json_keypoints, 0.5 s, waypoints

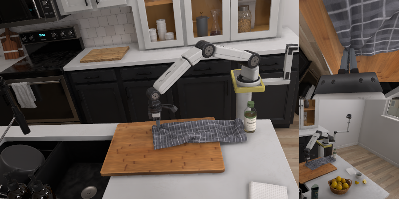R 442 -496 50, 0 0 -100, 99 14 0, 2. Camera 1486 -233 819, -84 -23 -49, -17 97 -16
{"arm": {"points": [442.1, -496.3, 169.8, 431.0, -497.4, 49.8, 453.0, -494.4, 49.8]}}

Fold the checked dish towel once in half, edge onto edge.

{"arm": {"points": [446.7, -504.8, 169.7, 436.7, -505.8, 49.7, 456.5, -503.1, 49.7]}}
